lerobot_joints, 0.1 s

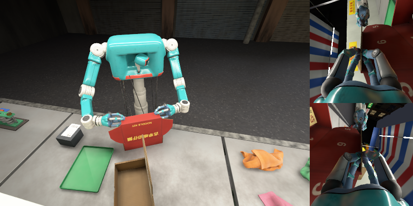R joints 28 27 -19 66 129 -68 -62, 516 -149 1022, 17 98 5, 53 -14 84, 0, tips 0 -6 123, 8 0 122, 0 8 123, -7 0 123. L joints 24 12 -12 73 109 -62 -54, 512 56 1023, 23 -97 6, -53 -17 -83, 1, tips 0 6 122, 8 0 123, 0 -8 122, -7 0 123. Torso joints 570. Base. Camera 1136 -76 1619, -77 15 -62, 20 98 -1
{"right_j1.pos": 27.6, "right_j2.pos": 27.4, "right_j3.pos": -18.7, "right_j4.pos": 66.2, "right_j5.pos": 128.9, "right_j6.pos": -68.3, "right_j7.pos": -62.0, "right_grip.pos": 0, "right_thumb_x.pos": 0.0, "right_thumb_y.pos": -5.8, "right_thumb_z.pos": 123.0, "right_index_x.pos": 8.0, "right_index_y.pos": 0.0, "right_index_z.pos": 122.4, "right_middle_x.pos": 0.0, "right_middle_y.pos": 7.7, "right_middle_z.pos": 122.9, "right_ring_x.pos": -6.9, "right_ring_y.pos": 0.0, "right_ring_z.pos": 122.6, "left_j1.pos": 24.4, "left_j2.pos": 11.9, "left_j3.pos": -11.9, "left_j4.pos": 73.0, "left_j5.pos": 108.8, "left_j6.pos": -62.1, "left_j7.pos": -53.8, "left_grip.pos": 0, "left_thumb_x.pos": 0.0, "left_thumb_y.pos": 6.1, "left_thumb_z.pos": 121.7, "left_index_x.pos": 7.7, "left_index_y.pos": 0.0, "left_index_z.pos": 122.7, "left_middle_x.pos": 0.0, "left_middle_y.pos": -7.8, "left_middle_z.pos": 122.4, "left_ring_x.pos": -6.9, "left_ring_y.pos": 0.0, "left_ring_z.pos": 122.6, "t1.pos": 569.6, "forward.pos": 0.0, "left.pos": 0.0, "turn_left.pos": 0.0}

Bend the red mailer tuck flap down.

{"right_j1.pos": 28.4, "right_j2.pos": 25.4, "right_j3.pos": -17.3, "right_j4.pos": 61.6, "right_j5.pos": 128.6, "right_j6.pos": -71.3, "right_j7.pos": -71.5, "right_grip.pos": 0, "right_thumb_x.pos": 0.0, "right_thumb_y.pos": 20.1, "right_thumb_z.pos": 102.3, "right_index_x.pos": -26.2, "right_index_y.pos": 0.0, "right_index_z.pos": 91.6, "right_middle_x.pos": 0.0, "right_middle_y.pos": -27.4, "right_middle_z.pos": 91.2, "right_ring_x.pos": 27.0, "right_ring_y.pos": 0.0, "right_ring_z.pos": 90.3, "left_j1.pos": 24.8, "left_j2.pos": 10.3, "left_j3.pos": -10.3, "left_j4.pos": 68.6, "left_j5.pos": 109.6, "left_j6.pos": -64.6, "left_j7.pos": -64.7, "left_grip.pos": 0, "left_thumb_x.pos": 0.0, "left_thumb_y.pos": -15.7, "left_thumb_z.pos": 104.7, "left_index_x.pos": -26.7, "left_index_y.pos": 0.0, "left_index_z.pos": 89.7, "left_middle_x.pos": 0.0, "left_middle_y.pos": 25.3, "left_middle_z.pos": 93.0, "left_ring_x.pos": 27.0, "left_ring_y.pos": 0.0, "left_ring_z.pos": 90.5, "t1.pos": 569.7, "forward.pos": 0.0, "left.pos": 0.0, "turn_left.pos": 0.0}
